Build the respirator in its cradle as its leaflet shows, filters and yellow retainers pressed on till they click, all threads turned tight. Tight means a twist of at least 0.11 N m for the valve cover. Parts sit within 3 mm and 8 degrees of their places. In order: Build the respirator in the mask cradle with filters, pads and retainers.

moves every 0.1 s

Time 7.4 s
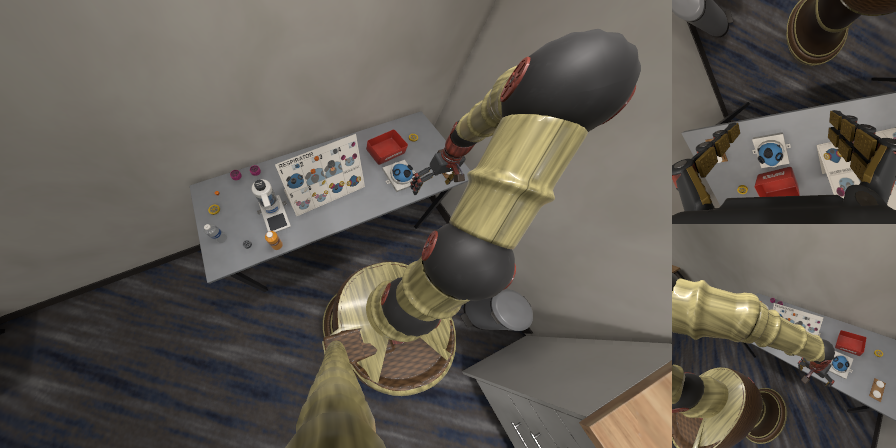C565 R594687376500600500403500475132e566541310

R499498499
R499500499
R499505499e500508503
R499512498e500516502
R499519498e500522502
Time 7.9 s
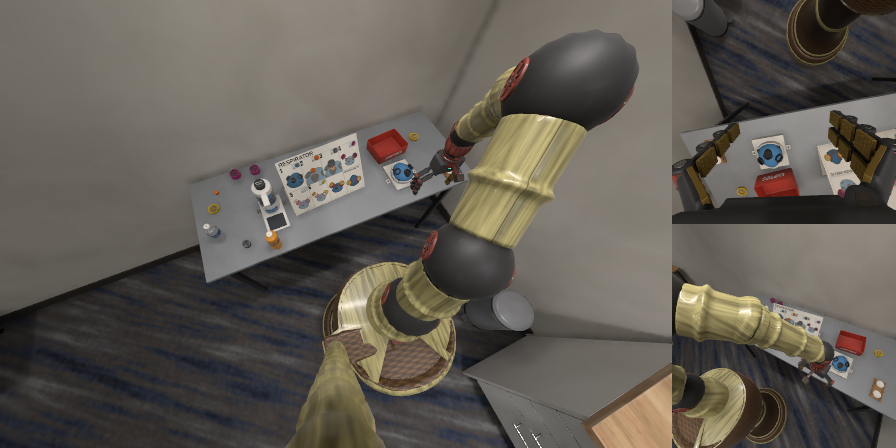C565 R594688376500600500403500475132e566542310

R499523498e501524504
R499524499e502525505
R500522499e501524504
R500519499e500523502
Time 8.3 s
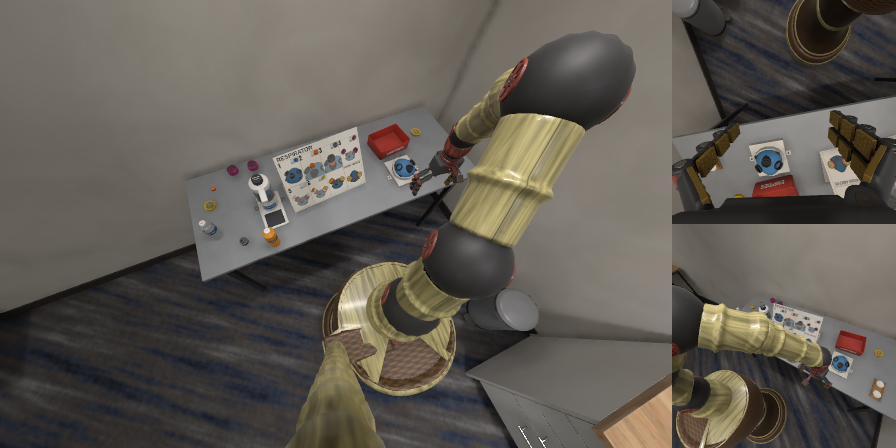C565 R594689376500600500403500475132e566542311

R499520498e500523502
R499521498e500523503
R499520499e501523503
R500519499e500522502
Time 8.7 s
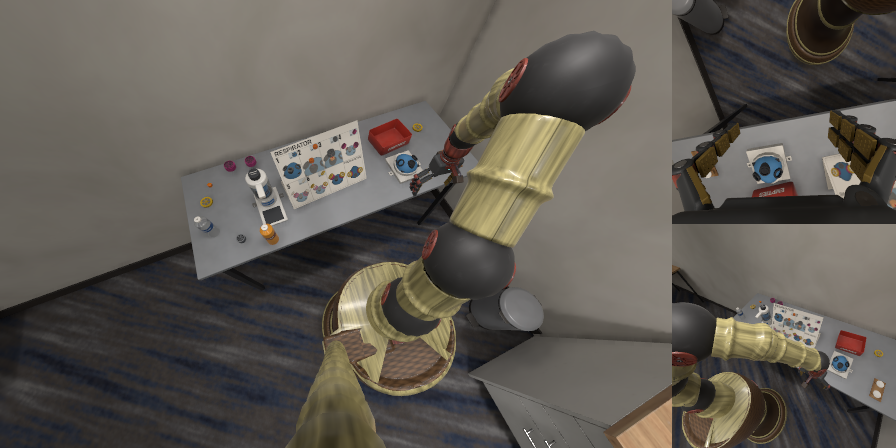C565 R594689376500600500403500475132e566542311

R499518499e500522502
R499518499e500522502
R499518499e500522502
R499519498e500522502
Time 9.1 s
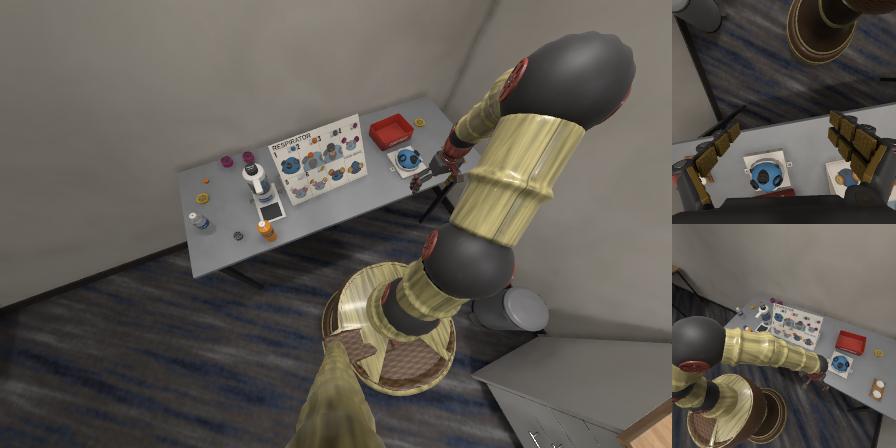C565 R594689376500600500403500475132e566542311

R499517498e500521501
R500511499e499518499
R500504499
hold
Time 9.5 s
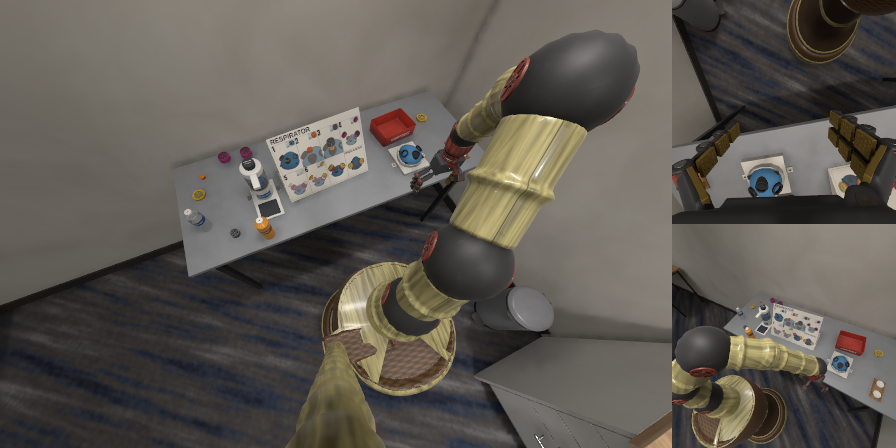C565 R594687376500600500403500475132e566542310

R499498499
hold
hold
hold
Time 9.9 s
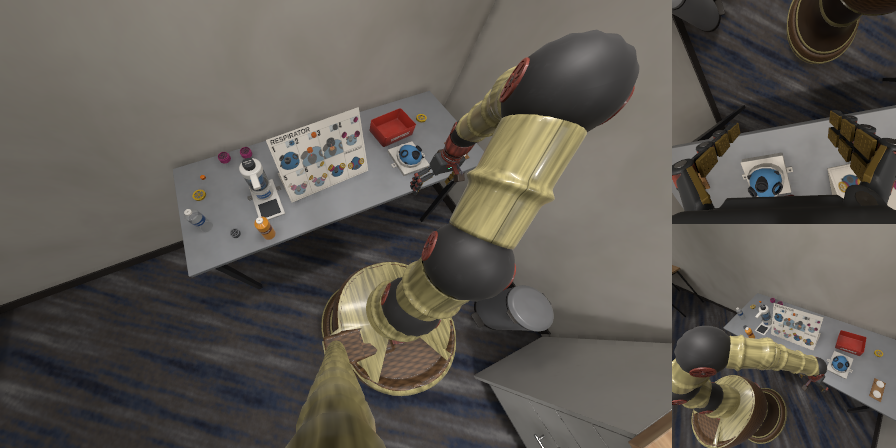C565 R594688376500600500403500475132e566542310

B503505500
B508513500
B514524500
B520534500
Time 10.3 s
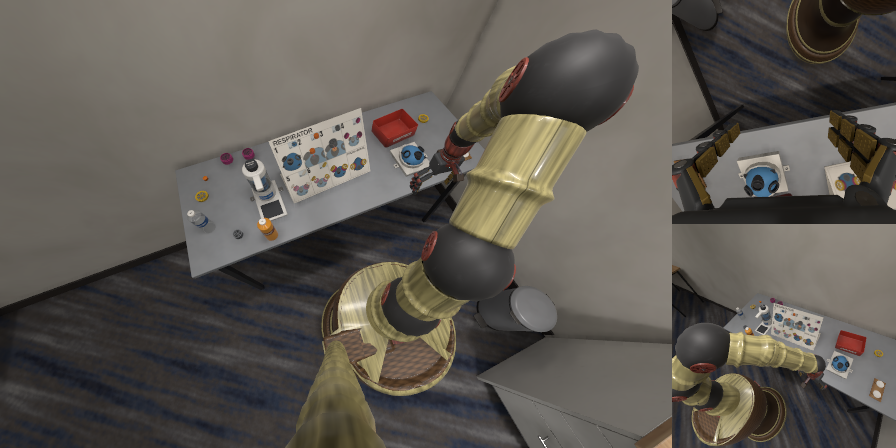C565 R592688377500600500403500475132e563542311

B526543500
B530549500
B533554500
B535557500
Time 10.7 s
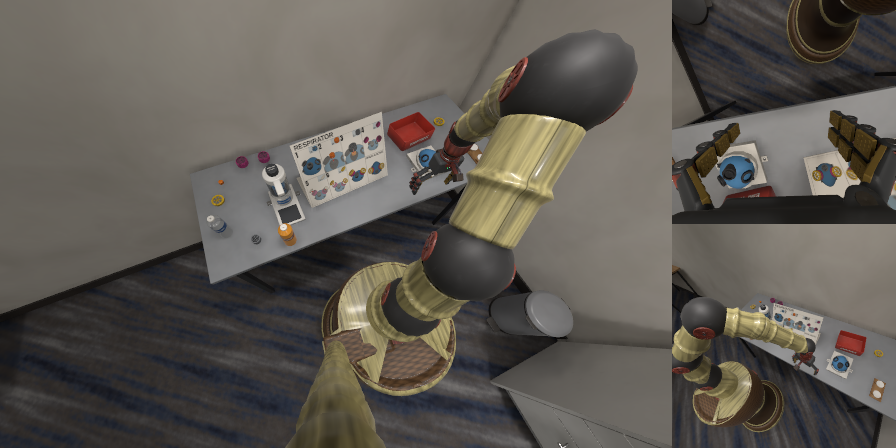C565 R593688377500600500403500475132e565542311

B535558501
B533556501
B531552500
B528547500
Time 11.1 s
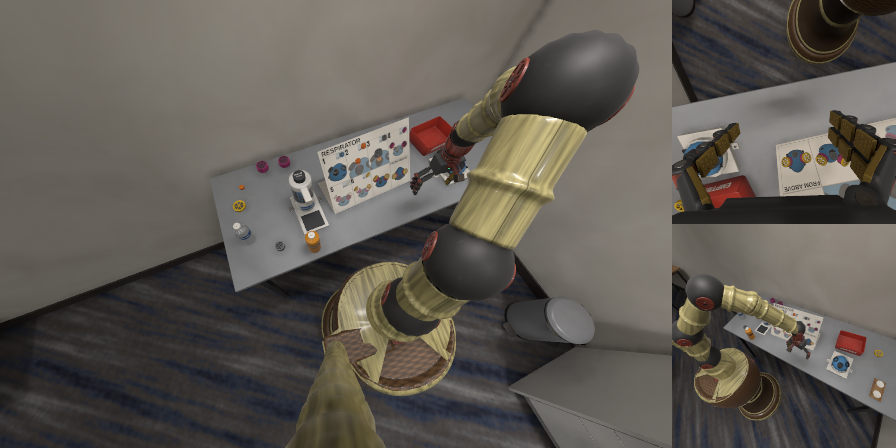C565 R594687376500600500403500475132e567542310

B524539500
B519530500
B512520500
B506510500
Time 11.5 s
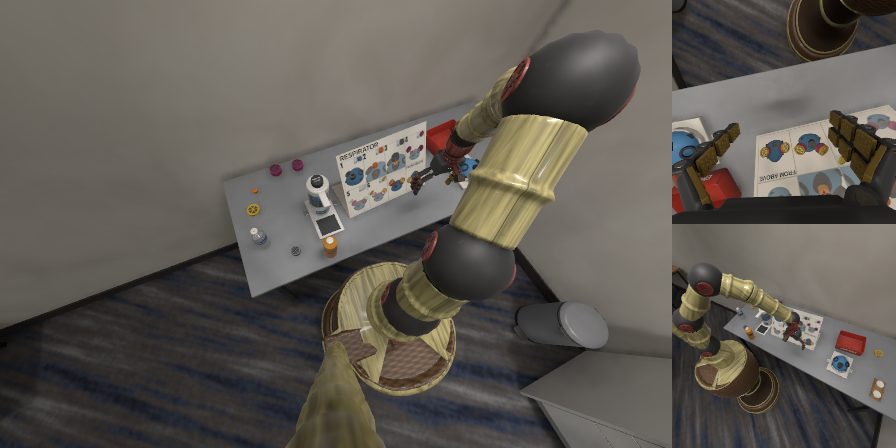C565 R595687376500600500403500475132e567541310

hold
hold
hold
hold
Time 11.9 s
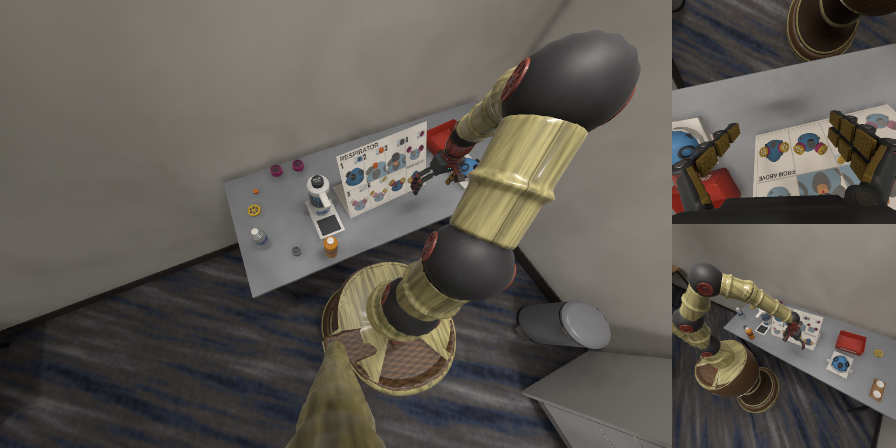C565 R594688376500600500403500475132e565542310

hold
hold
hold
hold
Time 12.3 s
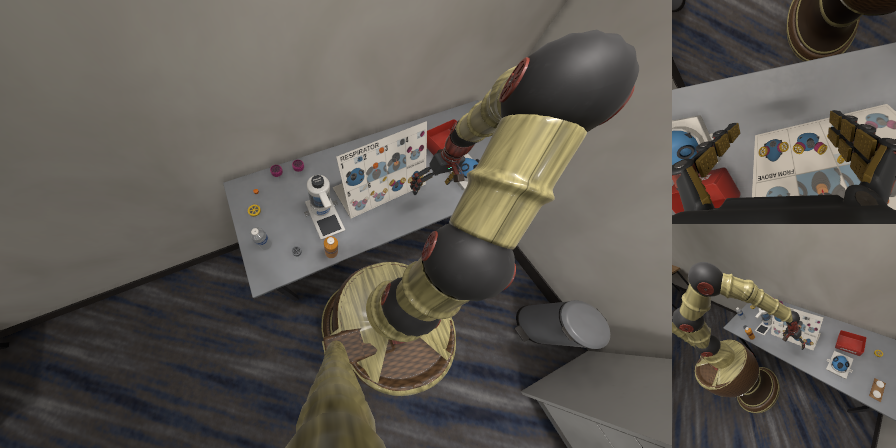C565 R594688376500600500403500475132e566542310

R495497499500500500460
R489496500500500500460
R480493500500500500460
R472490500
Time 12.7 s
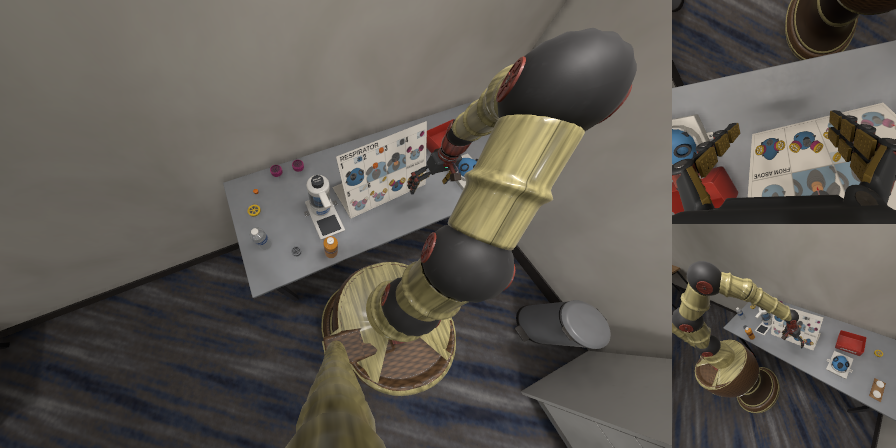C565 R590687377500600500403500475131e563541310

R461487501
R452485502500500500460
R443482503500500500460
R436480503500500501460
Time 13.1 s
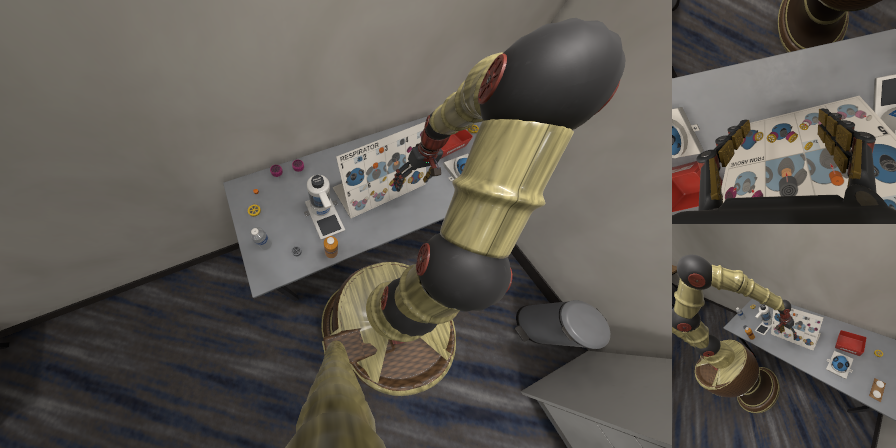C565 R571681378501600500403501475102e554537306

R432479503500500501460
R431479503500500501460
R431479503500500501462
R432479504
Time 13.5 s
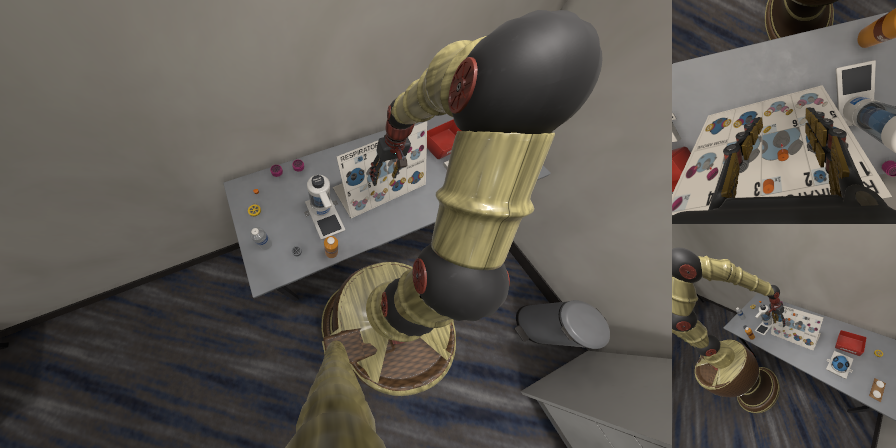C565 R543673379502600500403502475065e544534301

R432480505
R431481506500500502500
R431484506
R431486507
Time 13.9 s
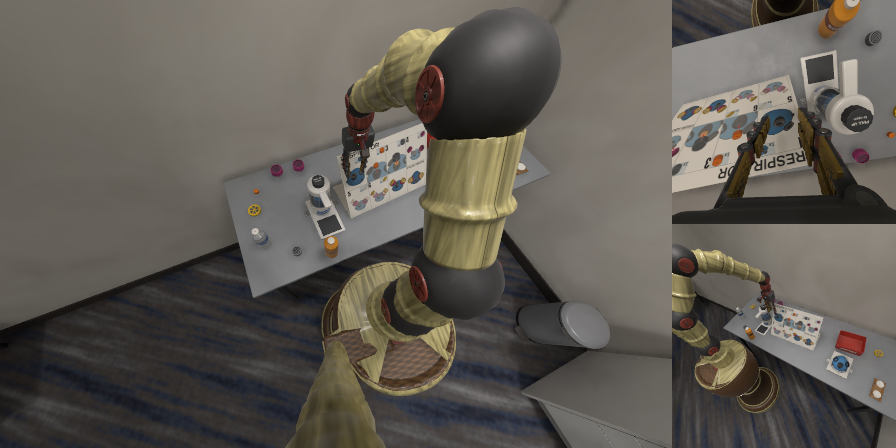C565 R514665382501600500403501475046e534533300

R431490508
R430494509
R431499510
R431504511
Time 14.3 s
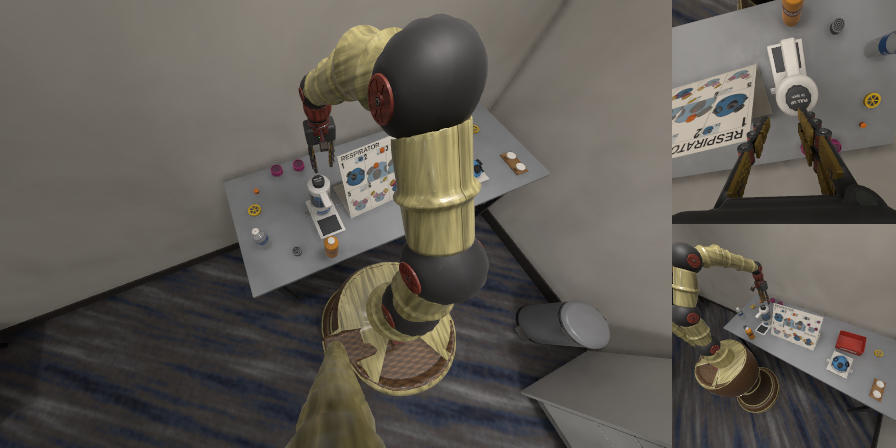C565 R485663385501600500403501475046e523537305

R432509512
R433513513500501502500
R434518513
R435522513
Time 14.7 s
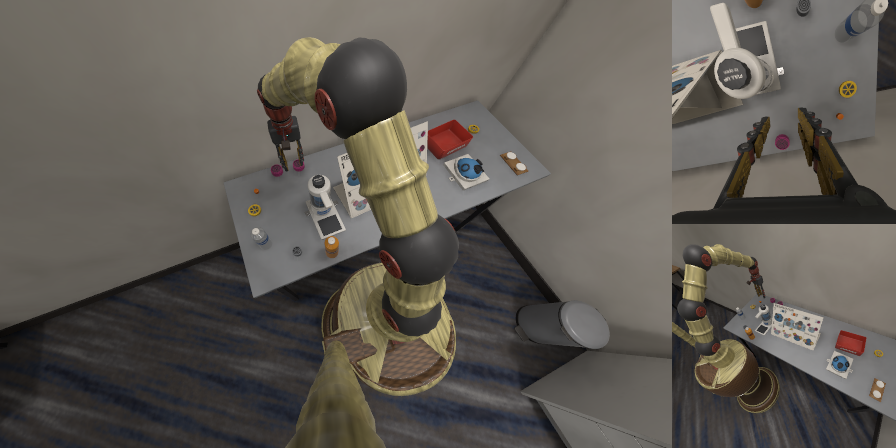C565 R457668390501600499403501476046e508546315

R437526513501500501500
R439530514
R442535513
R445540512
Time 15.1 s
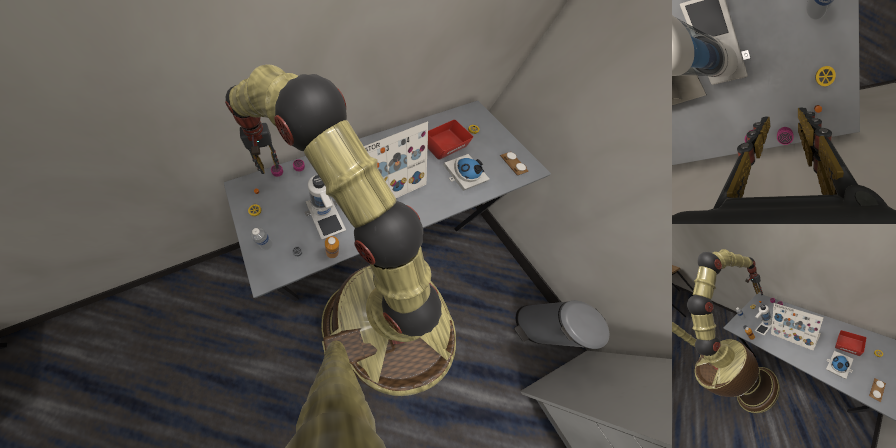C565 R431681395502600499403501476046e491563324

R449544511
R453547511
R461547508
R469543507
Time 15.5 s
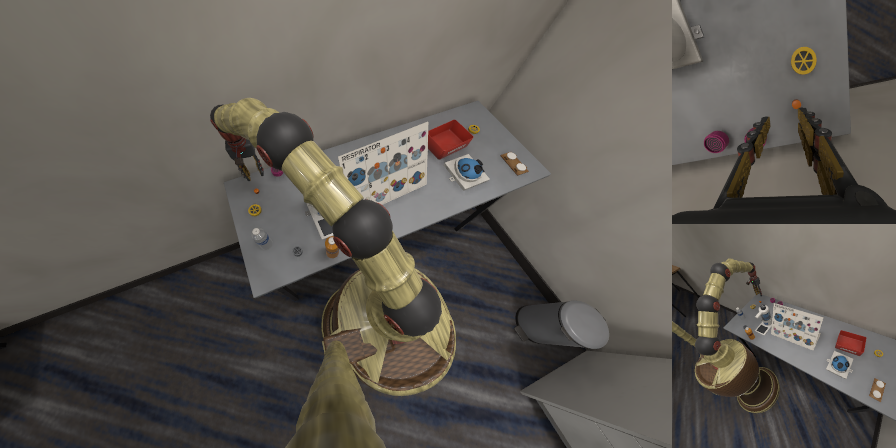C566 R411700399502600499403501476046e477585331

R478535505
R485528504
R492520502
R497514500
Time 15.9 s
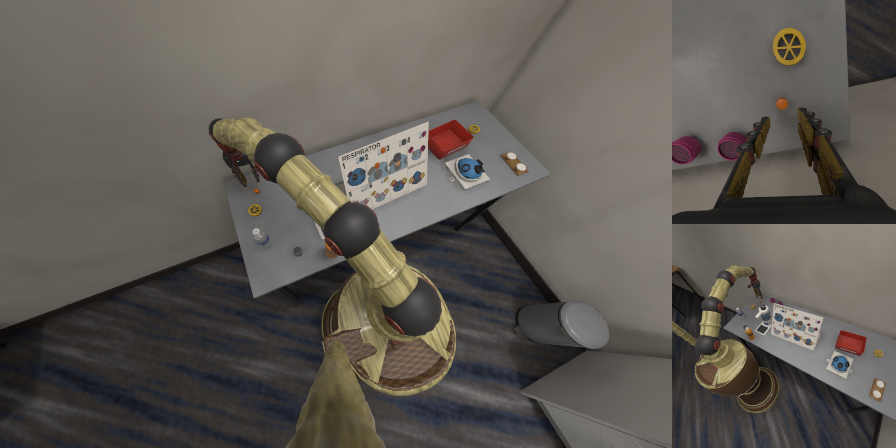C566 R404712401501600500403501476046e472599334

R500506500
R501502499
hold
R502499499
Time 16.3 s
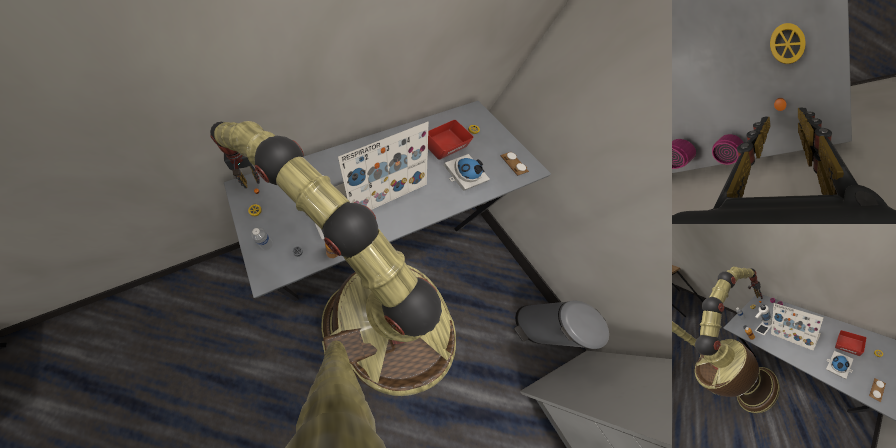C566 R403716401500600500403500476046e471600334

hold
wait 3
R502497498
R503496498
hold
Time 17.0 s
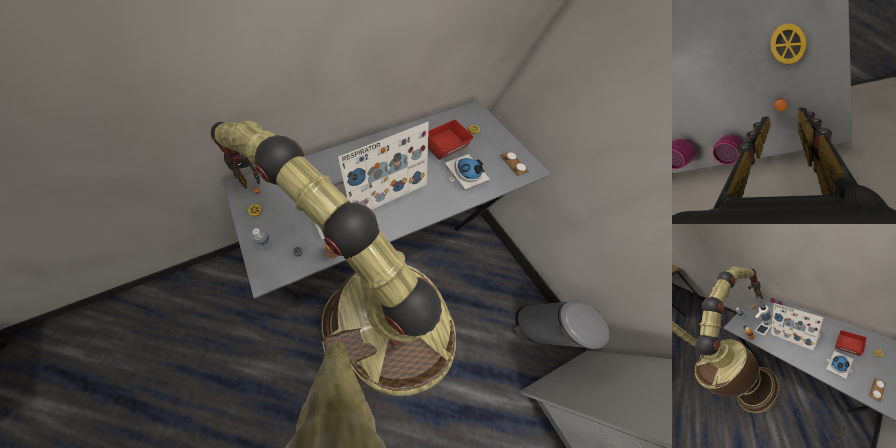C566 R403715401500600500403500476046e472600334

hold
R501497499
hold
R501499498
R503503497
R504509494
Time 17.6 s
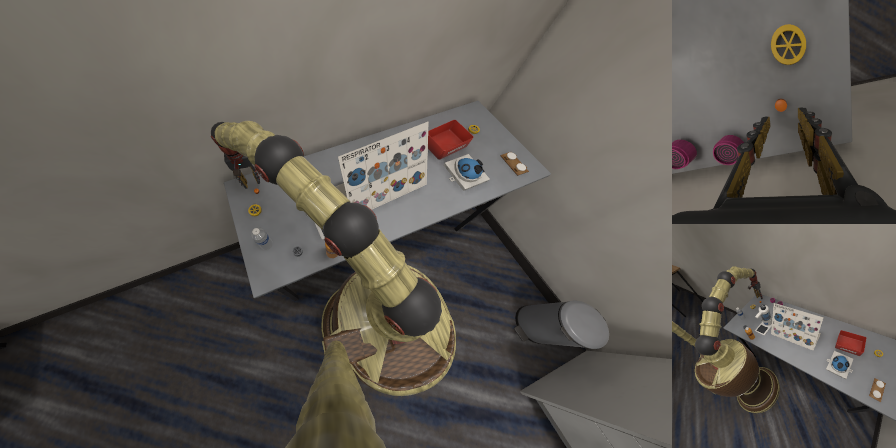C566 R403716400500600500403500476046e472600334

R506514491
R507516488
R506514491
R504511496
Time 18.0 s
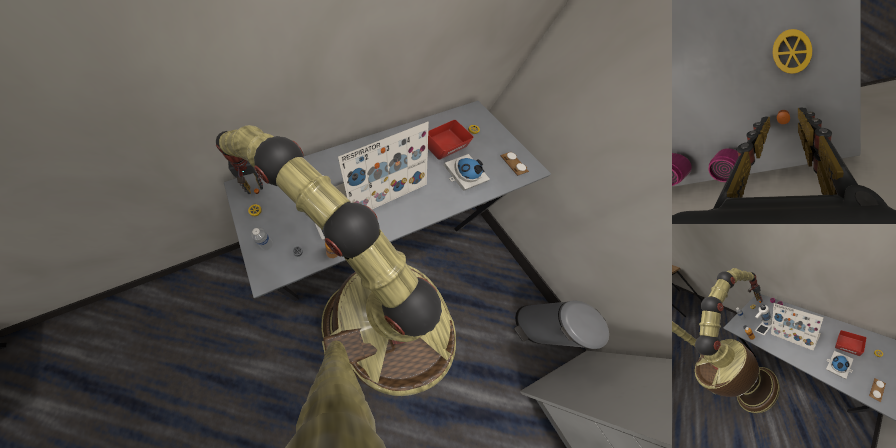C565 R405723397500600500403500476046e471600333

R502506499
R501502499
hold
hold
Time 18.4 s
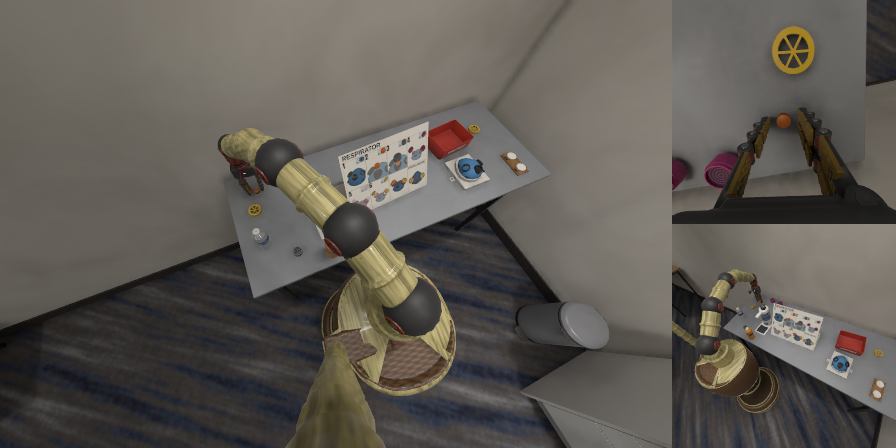C566 R405725397500600500403500476046e471601333

R502498499500501500473
hold
R502498500500500500500
hold
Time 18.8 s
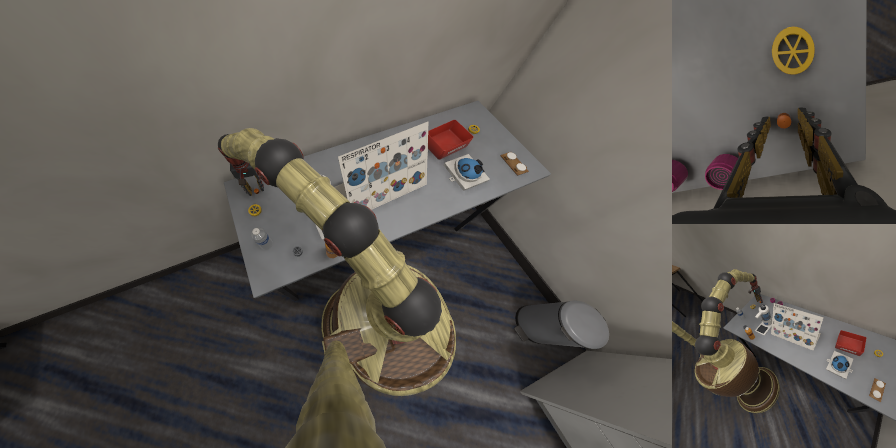C565 R406725397500600500403500477043e471602333

R501497499
hold
hold
hold
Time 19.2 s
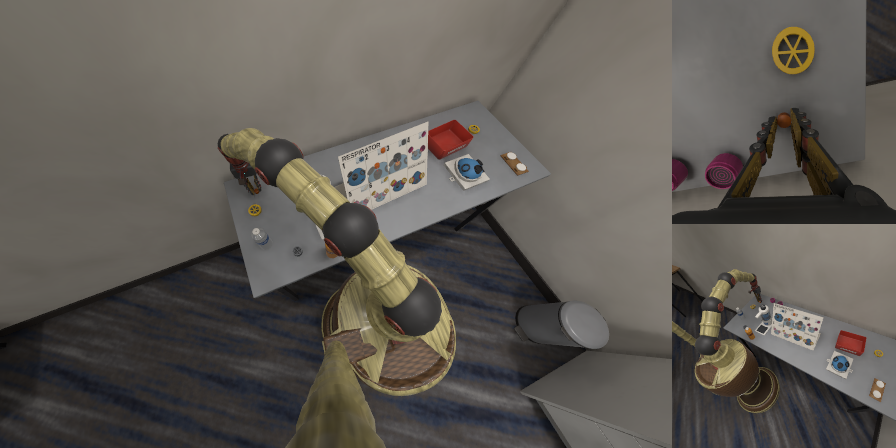C565 R405725397500600500403500477022e471602333

hold
R502495499500500500495
R503490499
R508482500
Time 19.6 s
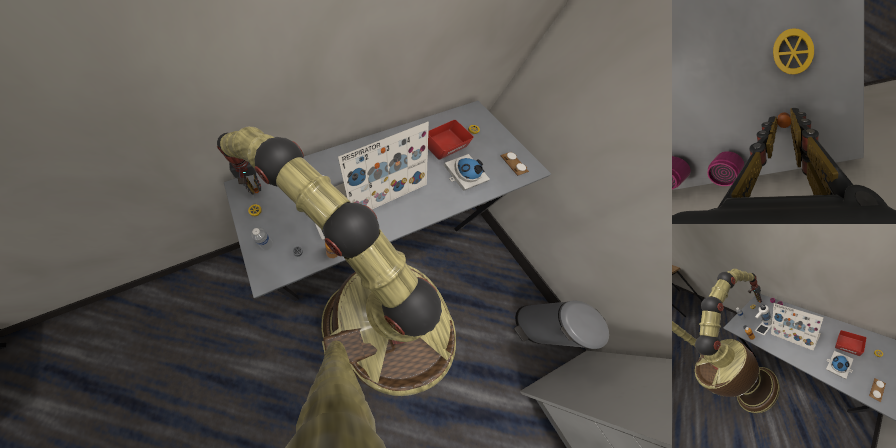C566 R406723397500600500403500477022e472600333

R516475502
R528467504
R539461506
R548456508
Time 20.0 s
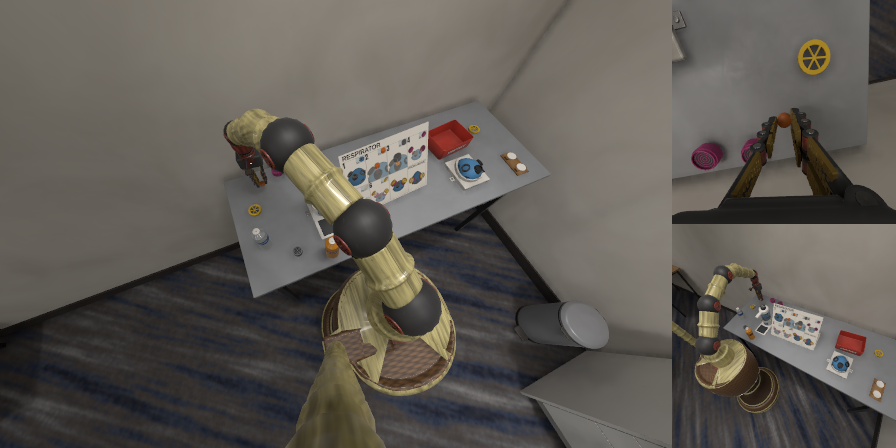C566 R418709399500600500403500477022e479587332

R554452509
R559452510
R562452511
R563454511
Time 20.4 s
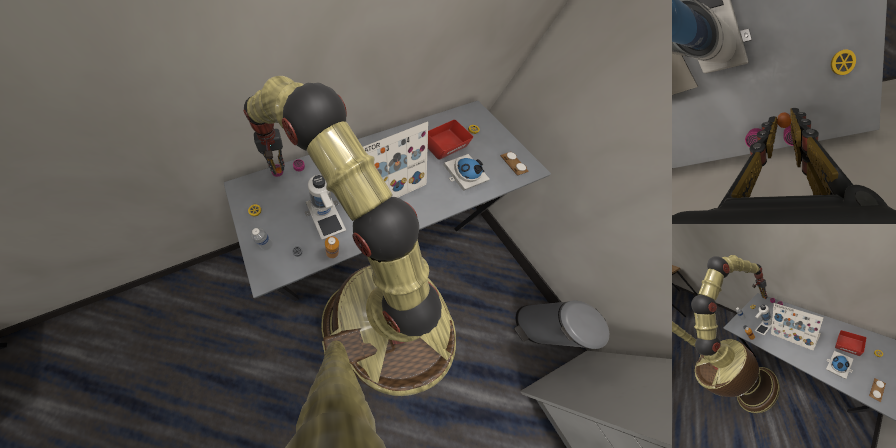C565 R442690404499600500403500477022e494568330

R564456511
R565458511
R567460511
R568463511
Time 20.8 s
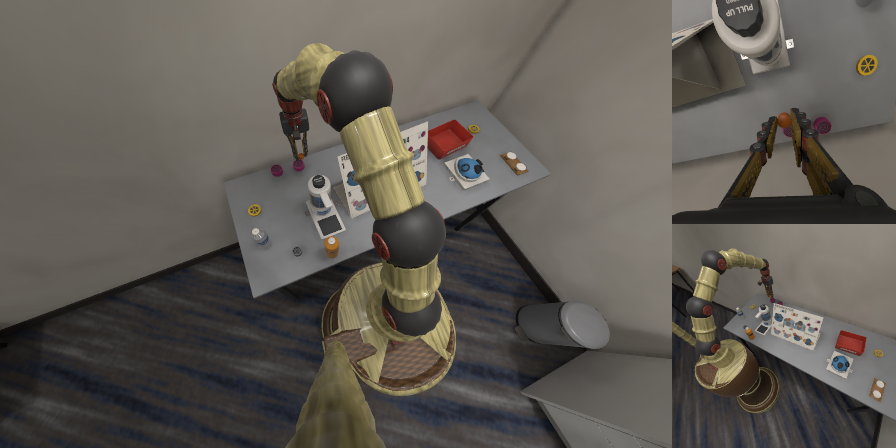C565 R468674409500600500403500477022e510555327

R570465511
R571468511
R572470511
R573474511
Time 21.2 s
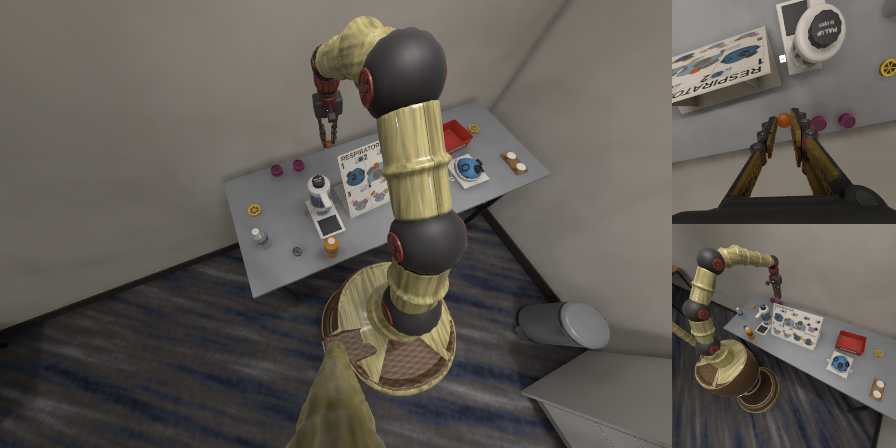C565 R497661414500600500403500477022e524547323

R574477510
R575480509
R576482509
R577485508
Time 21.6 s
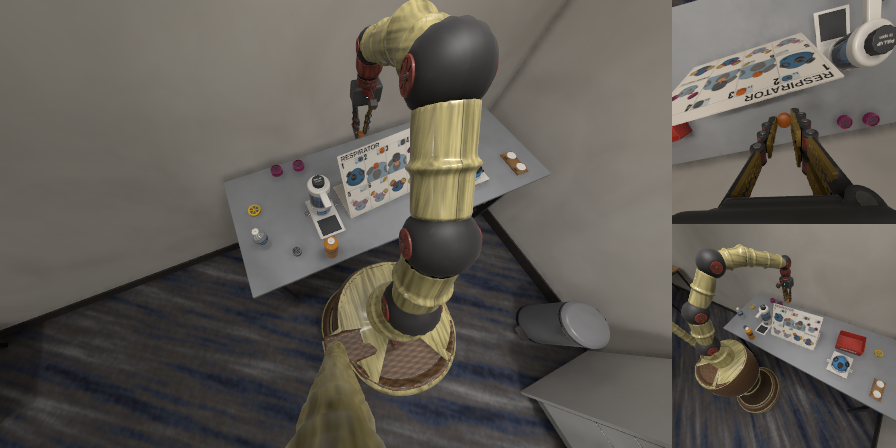C565 R527654418500600500403500477022e537543321

R578488506
R578492505
R578495504
R577499502
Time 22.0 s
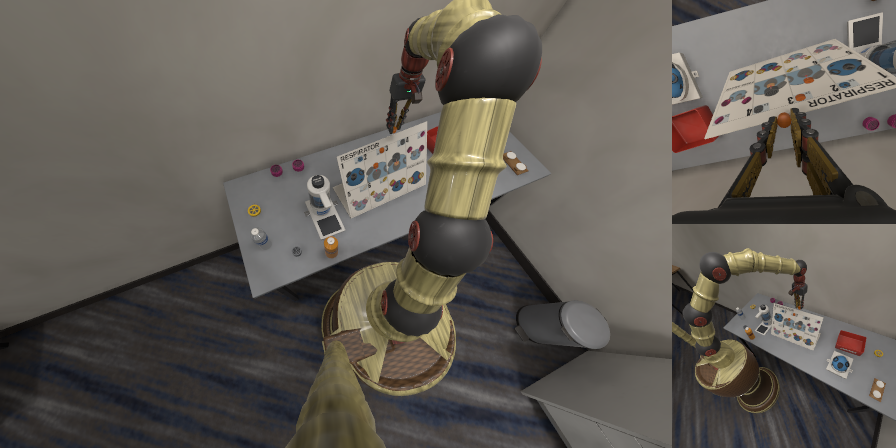C566 R559651420499600500403499477022e549544322

R577501501
R577504500
R577506500
R577509499
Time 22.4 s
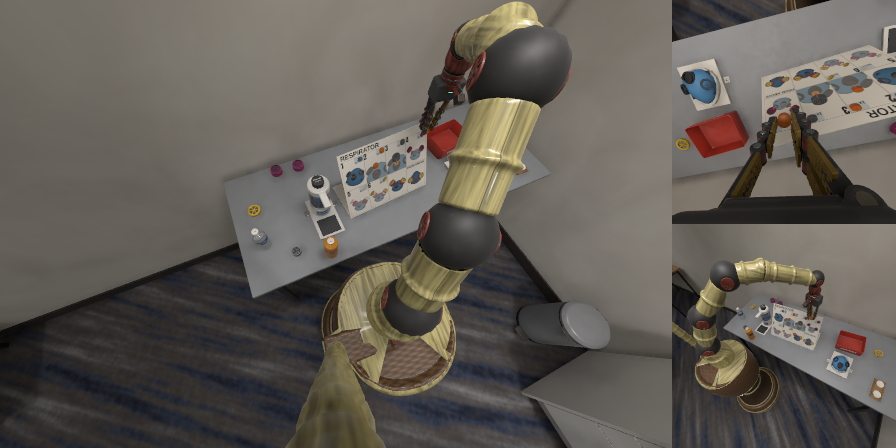C566 R591654421499600499403499477022e562548325

R576511498
R575514497
R574516497
R573521497
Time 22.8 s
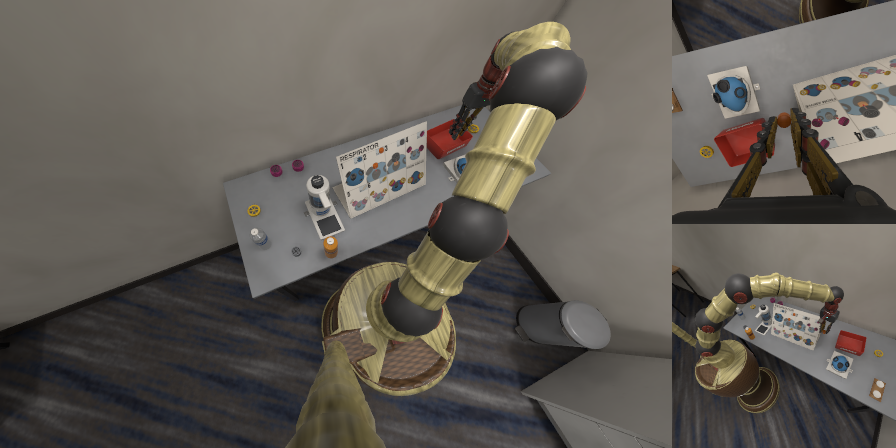C566 R621660421499600499403499477022e577556330

R572525497
R570530497
R568534497501500499500
R561538497
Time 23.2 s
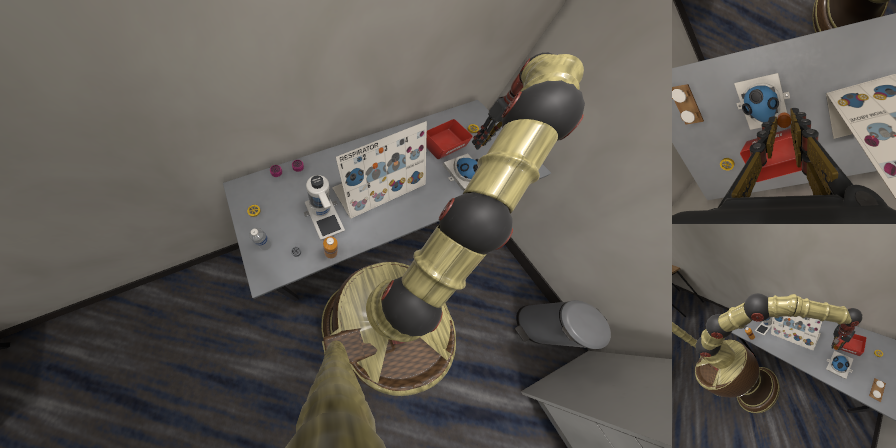C566 R650673420499600499403499477022e593571335

R553539498
R542537498
R532532498
R521524499
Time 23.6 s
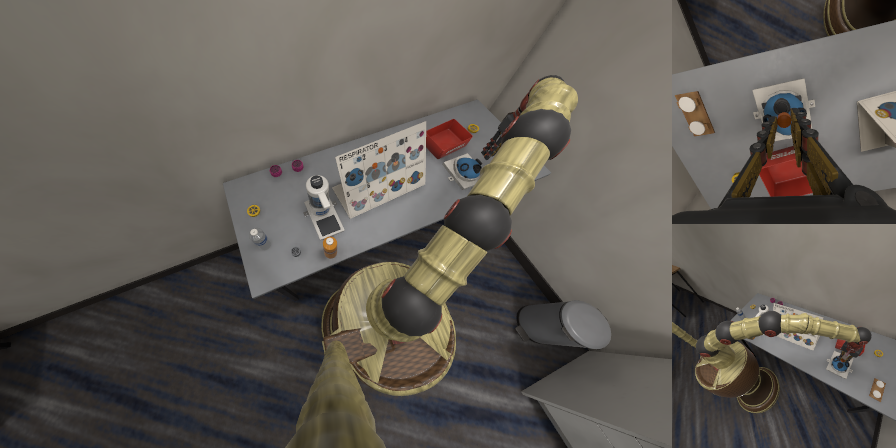C566 R666688420499600499403499477022e604588339

R510518499
R503512499
R500505499
R500501499
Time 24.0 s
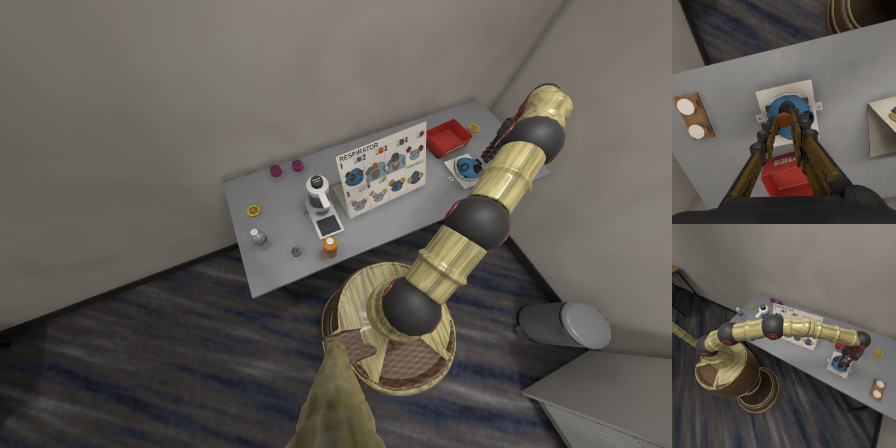C566 R668693420500600500403500477022e606592340

hold
R499499498
hold
hold
hold
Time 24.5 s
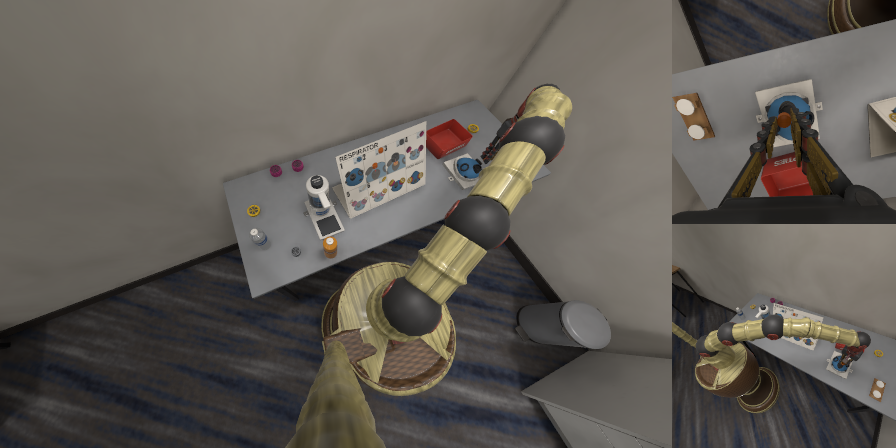C566 R668693420500600500403500477022e606592340

hold
R497498498
hold
hold
R498497499
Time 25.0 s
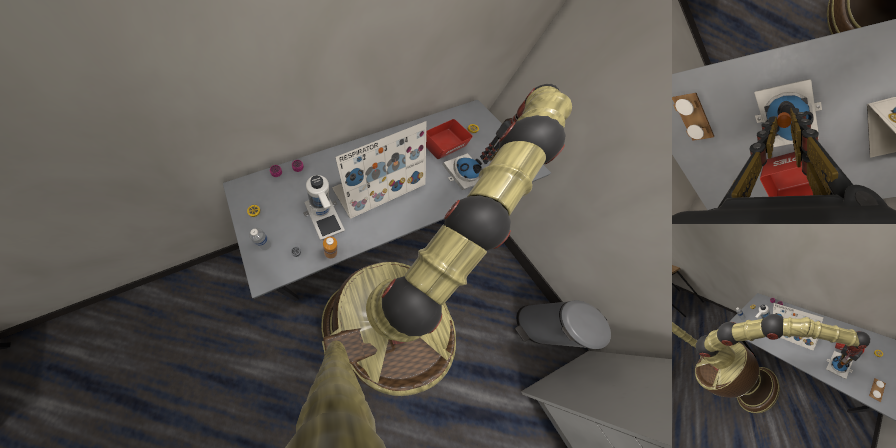C566 R668693420500600500403500477022e606592340

hold
hold
hold
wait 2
R499502498
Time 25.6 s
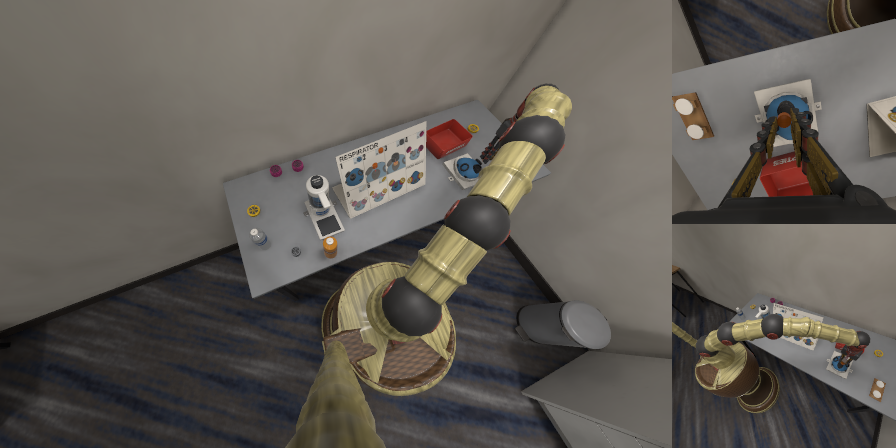C566 R667693420500600500403500477022e606592340

R498507498
R497514499
R496517500
R496517500
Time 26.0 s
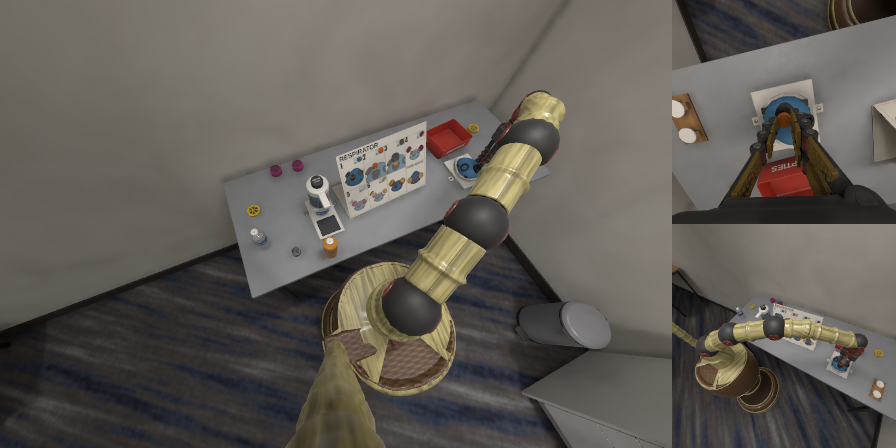C566 R667700420500600500403500477022e606595341

R497513500
R498509499
R498506498
R499504498
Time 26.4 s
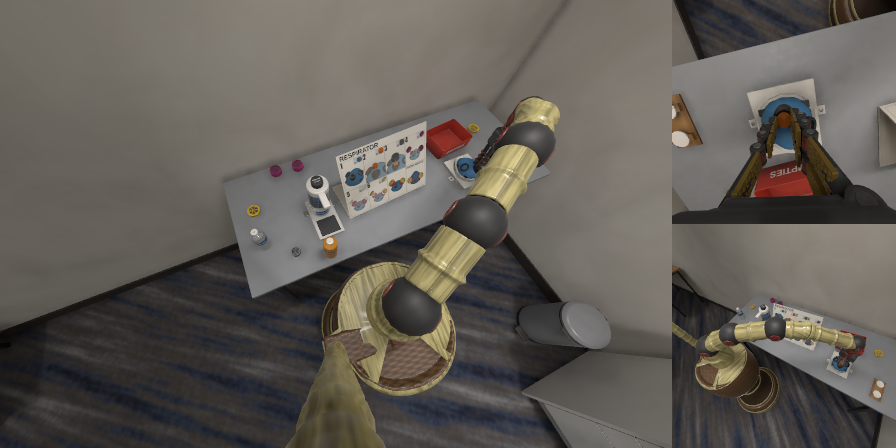C566 R666705420500600500403500477022e606597341

R499502498
R499501498
hold
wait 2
R499499499
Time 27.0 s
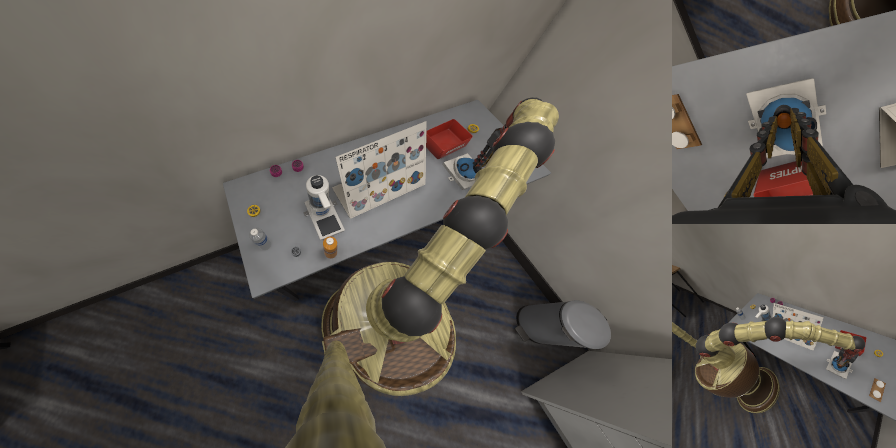C566 R666706420500600500403500477022e607598342

R499500498
hold
hold
R499500498500500500540
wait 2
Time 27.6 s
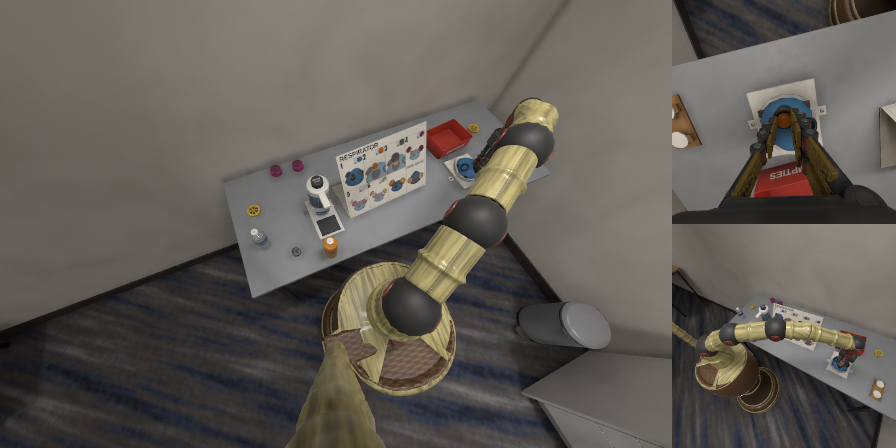C566 R666706420500600500403500477022e607598342

hold
hold
hold
hold
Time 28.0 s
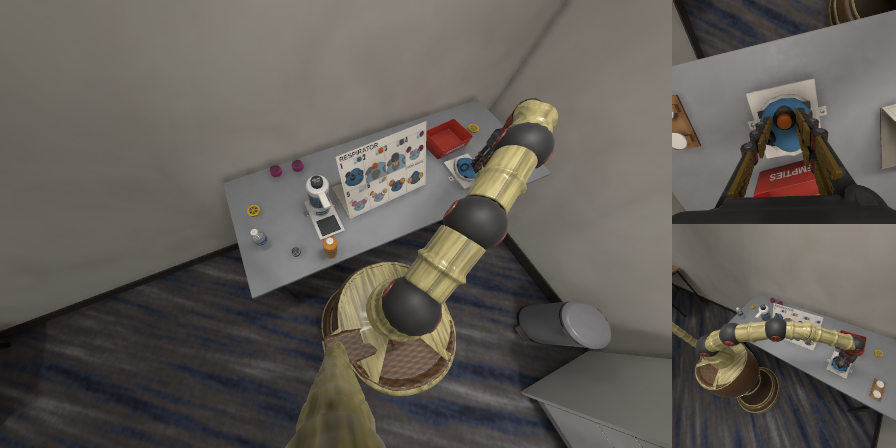C566 R666706420500600500403500477044e607598342

hold
hold
hold
hold
hold
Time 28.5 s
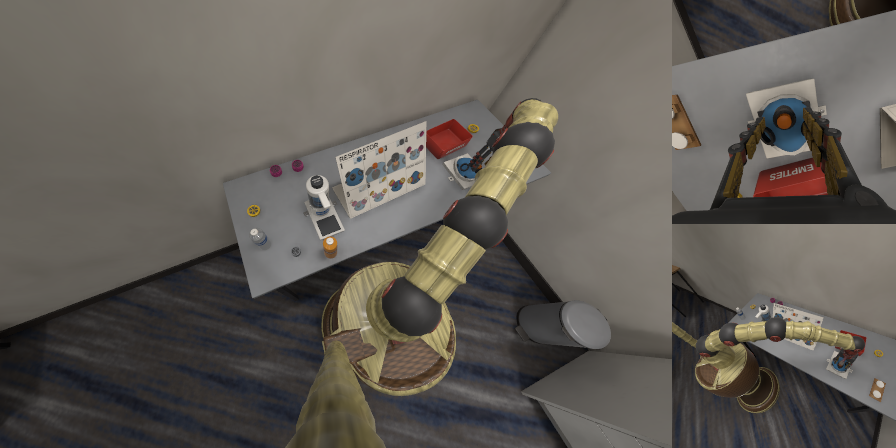C566 R666706420500600500403500477062e607598342

R499495499
R499491498
R496484497
R490478493500499500500
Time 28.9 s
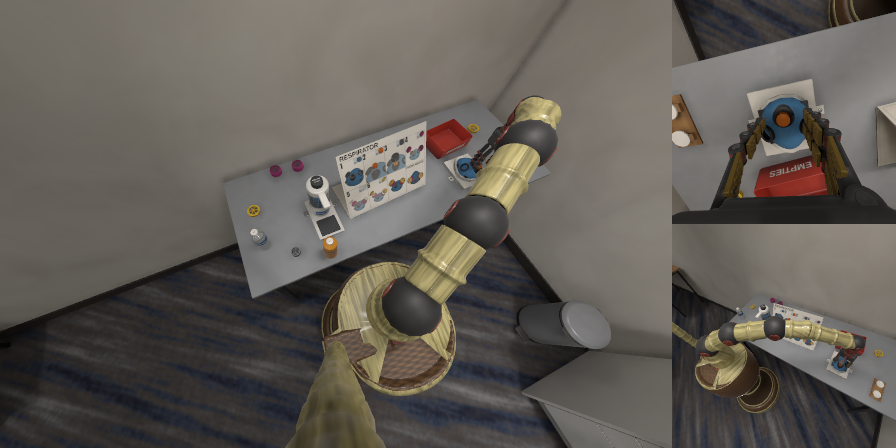C566 R665702420500600500403500477062e606596341

R481472488
R471468482500498500500
R461467476500497500500
R453468471500496500500
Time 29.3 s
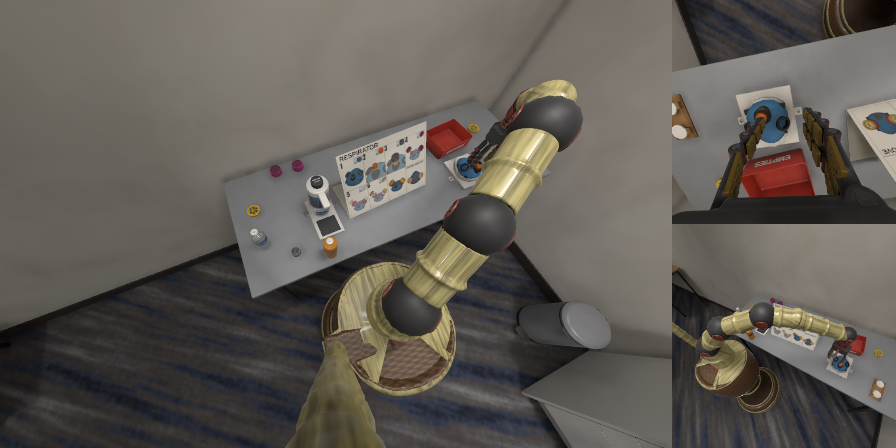C566 R652690412501600501404501473062e598578335

R446472468499495501500
R443477466499494501500
R441484464499493501500
R440489463499493501500
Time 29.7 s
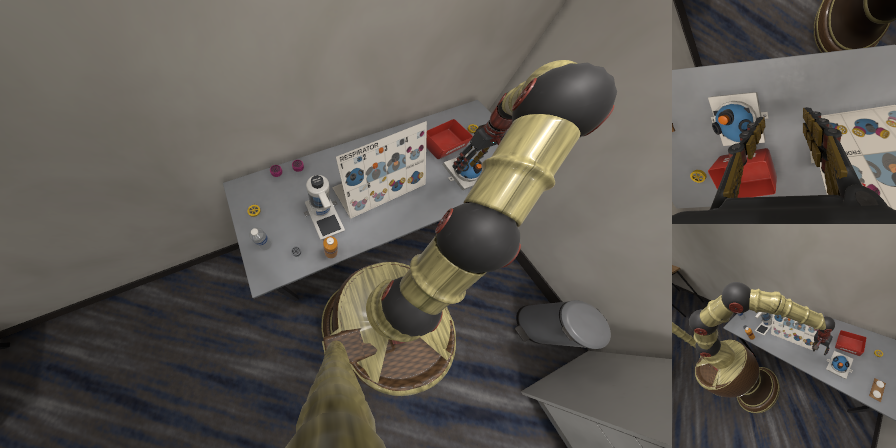C565 R629682398501600501407501465062e584557324

R440492463499492501500
R440495464499492501500
R440497464499491501500
R440499464499491501500
